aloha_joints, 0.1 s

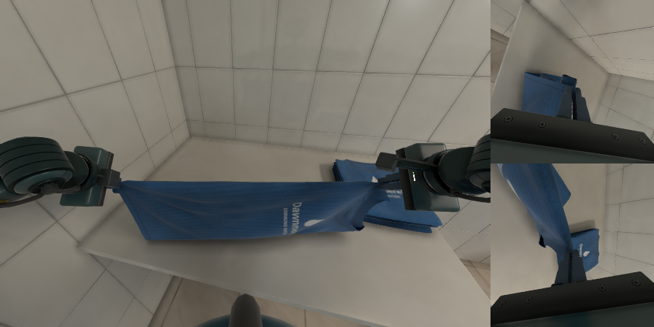R joints 109 85 -95 141 -116 79 -29, 410 -317 1077, 66 -9 -75, 75 -2 66, 3. L joints 48 71 -37 136 -131 95 -37, 441 326 1052, 64 21 -74, 76 -4 65, 4. Torso joints 402. Base. Head 0 36. Camera 117 0 1346, 81 0 -59, 0 -100 0
[0.834, 1.240, -0.645, 2.381, -2.294, 1.651, -0.641, 0.04, 1.900, 1.486, -1.663, 2.465, -2.026, 1.378, -0.500, 0.03, 0.402, 0.000, 0.000, 0.000, 0.001, 0.629]

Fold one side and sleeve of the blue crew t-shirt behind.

[0.834, 1.214, -0.661, 2.350, -2.321, 1.647, -0.653, 0.01, 1.880, 1.451, -1.671, 2.423, -2.044, 1.361, -0.499, 0.01, 0.402, 0.000, 0.000, 0.000, 0.003, 0.629]
